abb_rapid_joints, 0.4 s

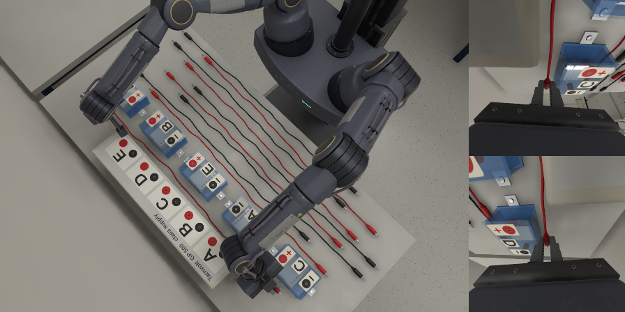R joints 8 68 11 41 -57 83 -79, 644 -355 67, -12 -44 -89, 99 -3 -12, 11. L joints 3 67 -5 45 -53 76 -78, 643 376 67, -8 57 -82, -100 0 10, 11. Torso joints 510. Base. Camera 690 268 1131, -20 -21 -96, -73 68 0
T_ROB_R: MoveAbsJ [8.1,68.4,10.6,40.6,-57.0,83.5,-79.0], vmax, fine, tool0;
T_ROB_R: g_MoveTo 11.5;
T_ROB_L: MoveAbsJ [2.9,67.5,-4.6,45.4,-52.5,76.4,-77.6], vmax, fine, tool0;
T_ROB_L: g_MoveTo 11.5;
Set_torso [509.7];
Set_base [0.0,0.0,0.0];

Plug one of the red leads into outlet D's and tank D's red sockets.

T_ROB_R: MoveAbsJ [15.0,56.0,18.9,45.1,-44.3,81.0,-75.2], vmax, fine, tool0;
T_ROB_R: g_MoveTo 0.0;
T_ROB_L: MoveAbsJ [1.4,59.4,1.0,44.6,-44.5,82.8,-79.3], vmax, fine, tool0;
T_ROB_L: g_MoveTo 0.0;
Set_base [0.0,0.2,0.0];
